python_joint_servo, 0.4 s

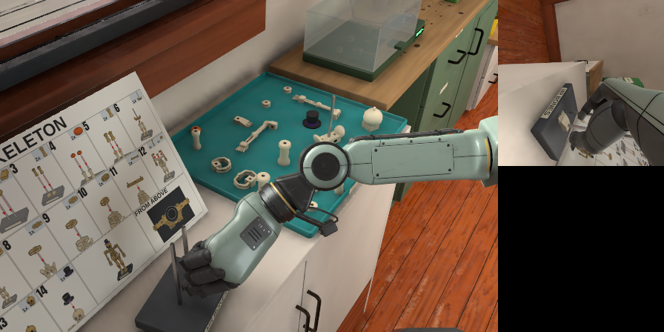R joints -31 -8 93 37 -35 -105, 491 312 65, 73 13 -67, -15 99 2, 15, tips 20 33 149, 20 81 150, 8 52 86, -14 48 79. Torso joints 748. Camera 165 718 694, 38 -68 -63, -87 -49 0
arm.servo_j([-0.535, -0.133, 1.627, 0.646, -0.618, -1.834])
arm.gripper.move(0.015)
arm.move_thumb(0.020, 0.033, 0.149)
arm.move_index(0.020, 0.081, 0.150)
arm.move_middle(0.008, 0.052, 0.086)
arm.move_ring(-0.014, 0.048, 0.079)
torso.move(0.748)

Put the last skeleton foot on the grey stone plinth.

arm.servo_j([-0.520, -0.185, 1.735, 0.618, -0.672, -1.799])
arm.gripper.move(0.017)
arm.move_thumb(0.020, 0.031, 0.149)
arm.move_index(0.020, 0.082, 0.150)
arm.move_middle(0.007, 0.052, 0.089)
arm.move_ring(-0.014, 0.048, 0.080)
